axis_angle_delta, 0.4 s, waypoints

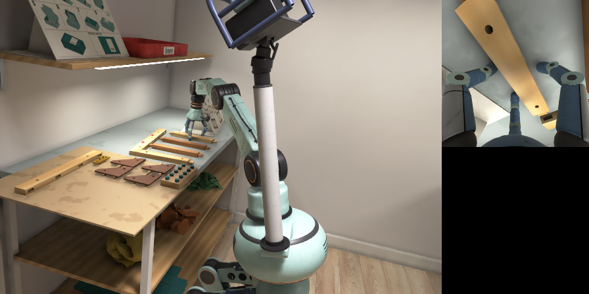R 422 -505 14, 0 0 -100, 85 52 1, 72, tips 0 -43 146, 42 24 146, -36 19 146. Base. Camera -146 1157 534, 23 -92 -31, -95 -28 12

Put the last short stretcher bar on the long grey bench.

position: 0.0 0.0 0.5; rotation: -0.63 0.56 0.54 0.1; thumb: 0.0 0.1 0.0; index: -0.2 -0.1 0.1; middle: -0.1 0.3 0.1
base: 0.0 0.0 0.0
